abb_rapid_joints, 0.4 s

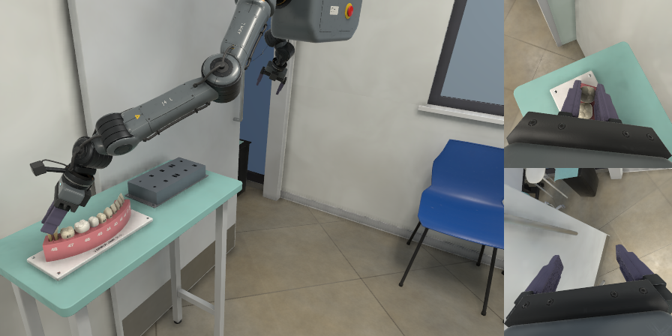R joints 85 35 -126 132 -84 -58 77, 360 -243 253, 51 -19 -84, -77 -54 -35, 94. L joints -26 40 48 50 -28 -23 -124, 137 874 105, 24 51 -82, 91 -42 0, 26. Torso joints 686. Base. Camera -683 1121 618, 57 -70 -42, -76 -65 6
T_ROB_R: MoveAbsJ [84.9,35.4,-126.2,132.3,-83.8,-57.9,76.7], vmax, fine, tool0;
T_ROB_R: g_MoveTo 94.0;
T_ROB_L: MoveAbsJ [-25.9,40.2,48.2,49.9,-28.5,-23.0,-124.5], vmax, fine, tool0;
T_ROB_L: g_MoveTo 26.1;
Set_torso [686.2];
Set_base [0.0,0.0,0.0];

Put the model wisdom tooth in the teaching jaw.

T_ROB_L: MoveAbsJ [-22.9,41.0,45.1,44.2,-26.2,-19.9,-126.3], vmax, fine, tool0;
T_ROB_L: g_MoveTo 0.0;
Set_base [0.0,0.1,0.0];
